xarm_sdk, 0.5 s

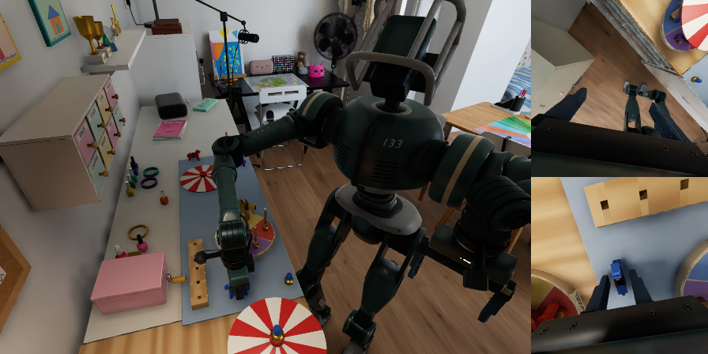R 518 -95 40, -1 -1 -100, -49 -87 1, 35. L 344 303 268, 0 0 -100, 0 -100 0, 110. Base. Camera 795 296 744, -57 -58 -58, -71 70 -1
right.set_servo_cartesian([518.4, -95.5, 39.7, 179.3, 0.1, -29.6])
right.set_gripper_position(269)
left.set_servo_cartesian([344.1, 303.2, 267.9, 180.0, 0.0, 0.0])
left.set_gripper_position(850)
base.move(0.0, 0.0, 0.0)

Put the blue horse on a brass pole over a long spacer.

right.set_servo_cartesian([518.7, -96.6, 38.7, 179.7, 0.4, -29.6])
right.set_gripper_position(0)
